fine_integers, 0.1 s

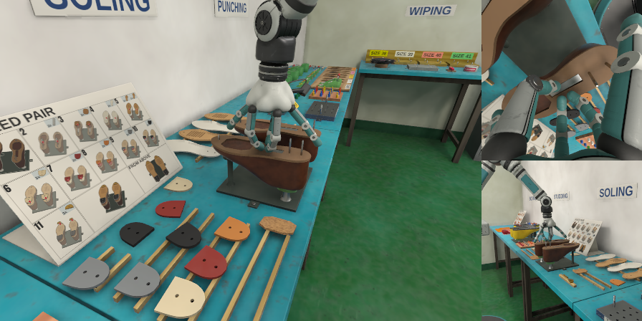R 525 -201 951, 4 1 -100, -1 100 1, 16, tips 0 -16 144, 111 -36 131, 10 14 145, -9 12 145, -110 -36 131. Base. Camera 356 332 1209, 36 -80 -48, -92 -40 -1
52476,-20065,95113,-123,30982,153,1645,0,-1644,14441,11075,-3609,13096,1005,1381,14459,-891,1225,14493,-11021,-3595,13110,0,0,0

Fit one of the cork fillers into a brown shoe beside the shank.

52479,-20068,95123,-124,30976,149,501,0,-1379,14378,10928,-3561,13190,848,1171,14408,-736,1067,14386,-10914,-3540,13229,-9,14,0
